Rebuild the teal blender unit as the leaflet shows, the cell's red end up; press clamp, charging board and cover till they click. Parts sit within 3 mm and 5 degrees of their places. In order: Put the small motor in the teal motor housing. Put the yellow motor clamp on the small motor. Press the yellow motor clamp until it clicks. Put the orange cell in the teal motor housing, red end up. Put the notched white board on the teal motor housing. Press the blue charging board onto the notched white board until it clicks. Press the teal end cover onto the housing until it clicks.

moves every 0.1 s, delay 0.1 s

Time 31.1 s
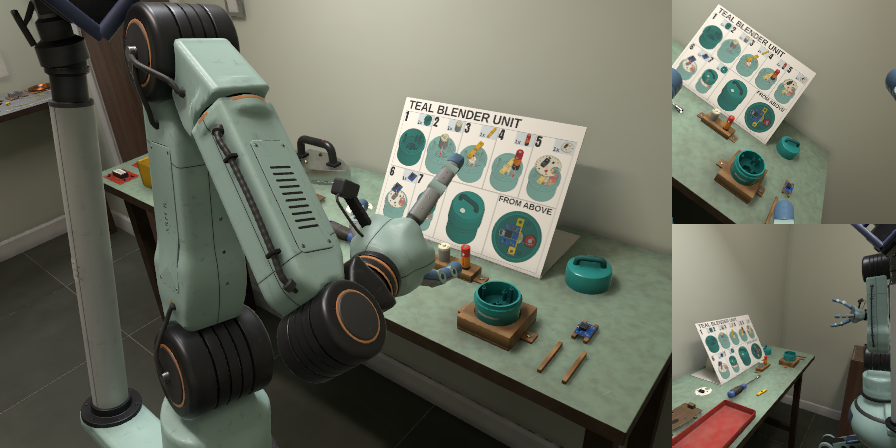C530 R518587404543507590590499456142t500418647i571541647m429541647e455531408

hold
B505500500
B518501500
B533501500
B540501500
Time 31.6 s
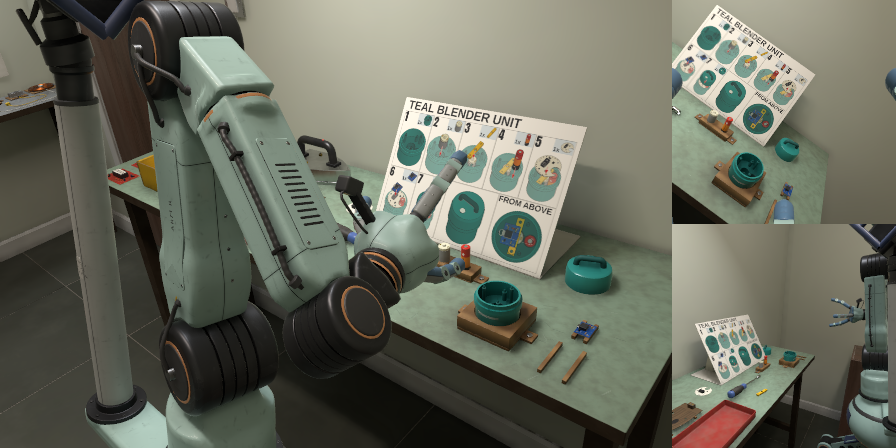C530 R520587406544507590590499456142t500418647i571541647m429541647e457531410

B536501500
B522501500
hold
hold
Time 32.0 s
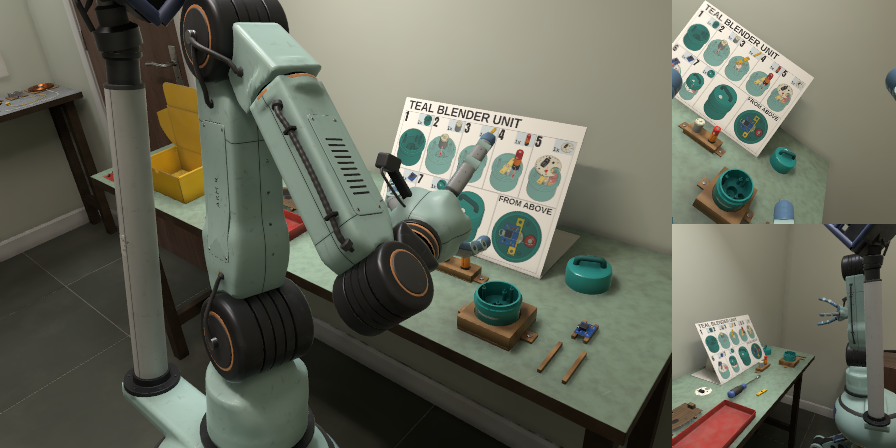C530 R530587418543508590590500456142t500418647i571541647m429541647e466531421

hold
hold
hold
hold
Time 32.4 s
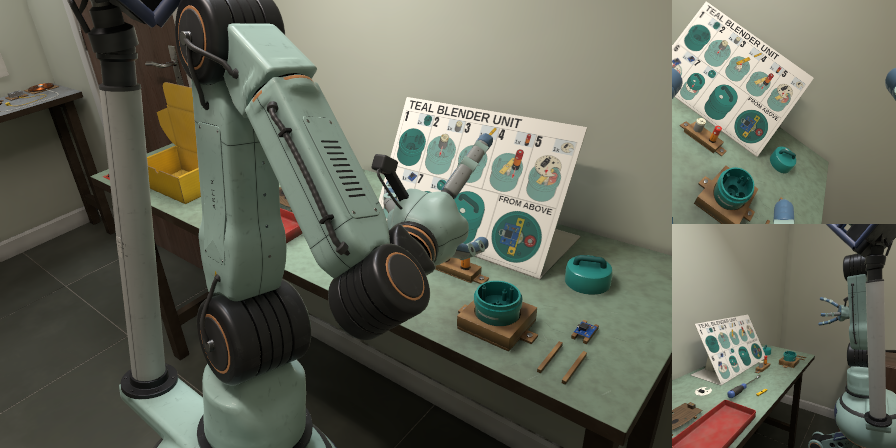C530 R529587417543507590590500456142t500418647i571541647m429541647e466531421

hold
R500505504497497501500t500512500i490494500m510494500
R499510509494494501500
R497516514491490501500t500511500i491495500m509495500
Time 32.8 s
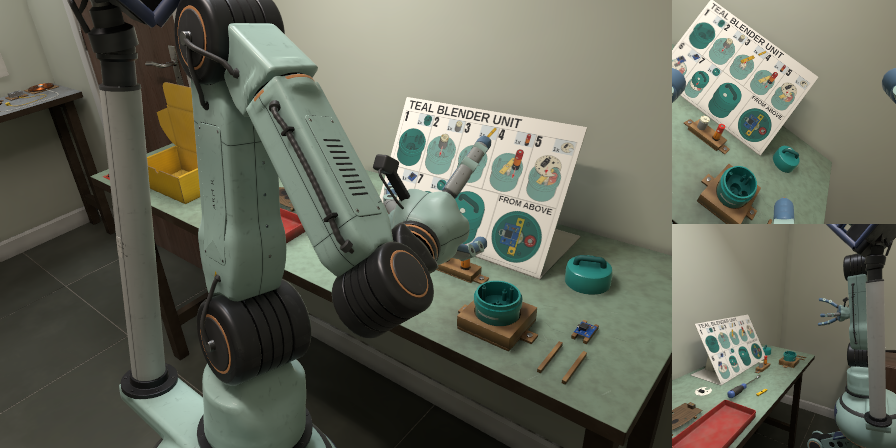C530 R529588418541510591591499459136t500424647i566538647m434538647e466531421

R496521517488487501500t500507499i491495499m509495499
R494527519485483501500t500506500i491495500m509495500
R492531521482479500500t500505500i491495500m509495500
R490532520481477497500t500506500i490494500m510494500
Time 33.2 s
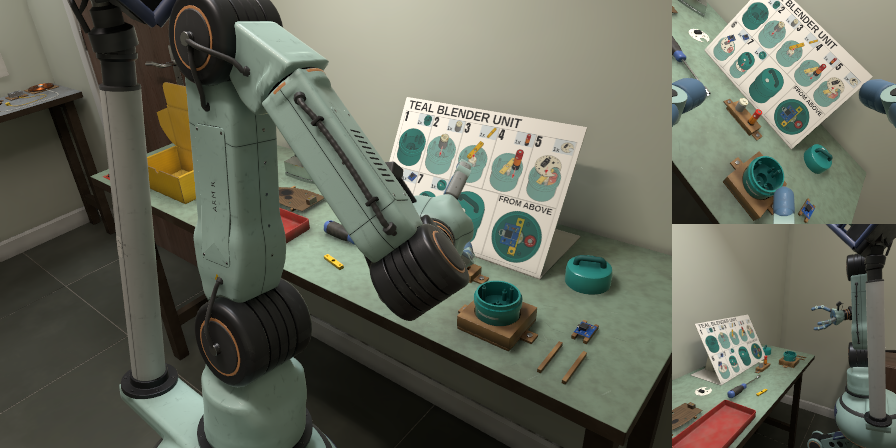C530 R526599426519529594598495482111t500435647i554531647m446531647e466531419

R490531517480476495500t500507500i490494500m510494500
R491529514481476494500t500508500i490494500m510494500
R492527512482475493500t500508500i490494500m510494500
R494525509484475491500t500508500i490494500m510494500
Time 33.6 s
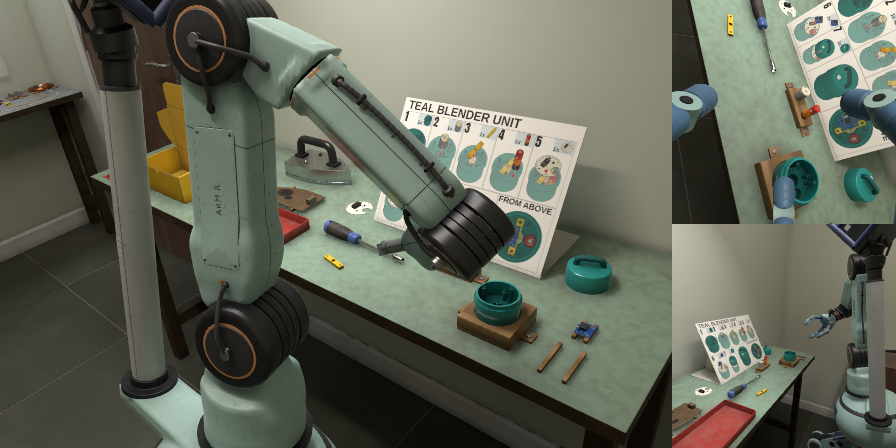C530 R521613433489554583597487521089t500443647i543525647m457525647e466530416

R496523508485474489500t500508500i490494500m510494500
R499521508486474488500t500508500i489494500m511494500
R502519508488474488500t500511500i489494500m511494500
R505517509490474487500t500512500i489494500m511494500
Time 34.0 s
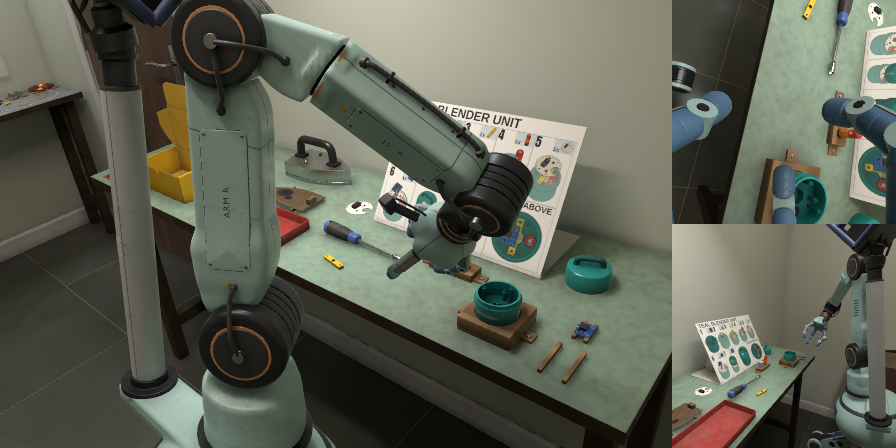C530 R520624436470574560577482561064t500452647i532518647m468518647e467530414

R508515510490474486500t500512500i489494500m511494500
R510513512491473486500t500512500i495497500m505497500
R512511515493473486500t500513500i495497500m505497500
R514510518495473486500t500513500
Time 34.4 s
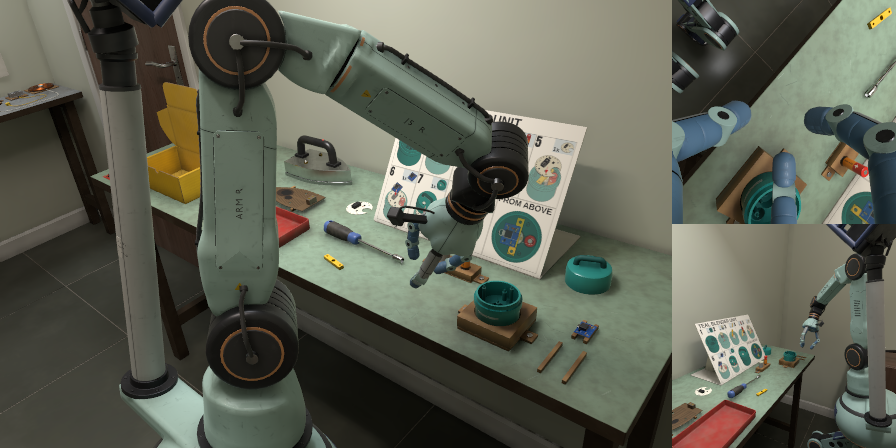C530 R524632441467589532537481591037t500469647i521512647m479512647e471530413

R514509522496473485500t500509497i486492494m514492494
R515507526497473485500t500504500i499499500m501499500
R515505529497473486500t500501500i501501500m499501500
R515504534498473486500
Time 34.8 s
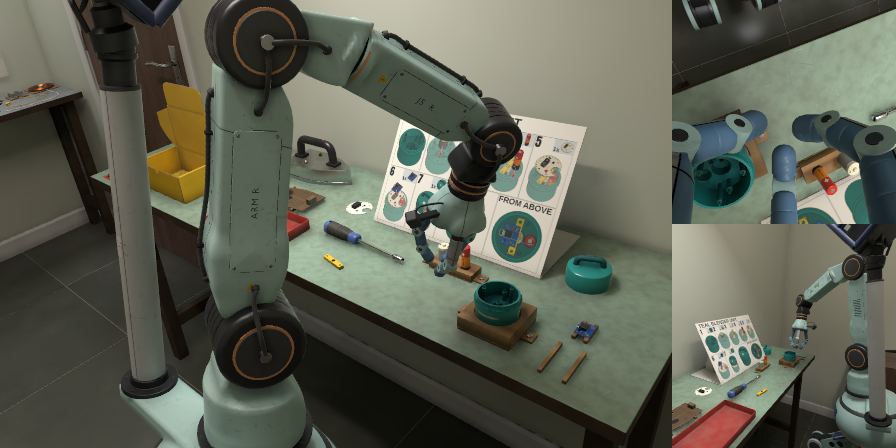C530 R530635449476596516497483598021t500478646i514508645m486508645e475531414

R514503539500472486500i503502501m497502501
R512502544501471486500
R510502549501472487500
R508503552501473488500
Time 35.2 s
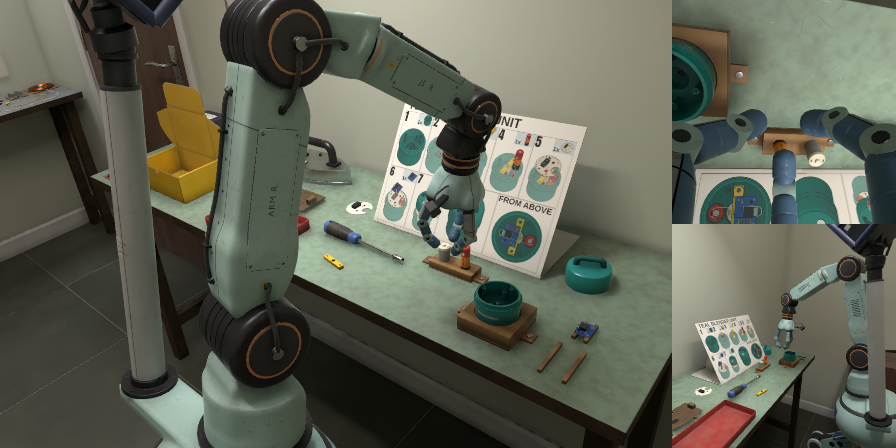C530 R537636467491599507453489587028t500478646i519511647m481511647e480532418

R505505552500474490500
R502508548500478493500
R501511540499483496500
R502514529498488498500
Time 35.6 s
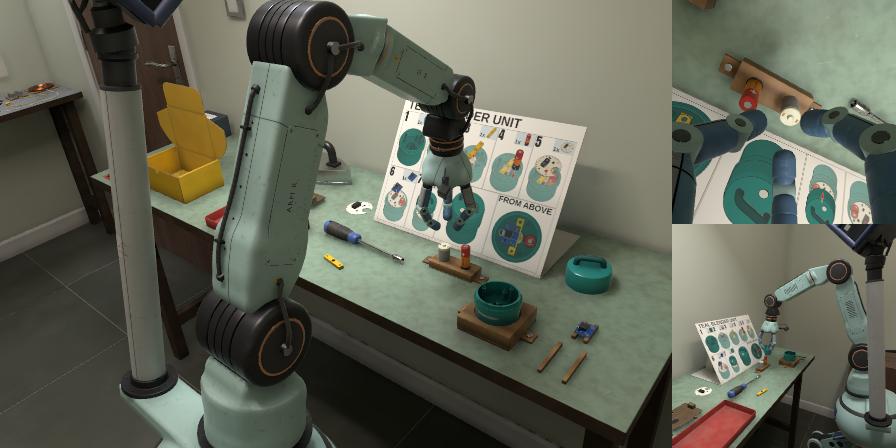C530 R540639489502600505424498564028t500478646i519511647m481511647e486536427

R502515519497493501500
R501512510497497502500
R501508504
hold
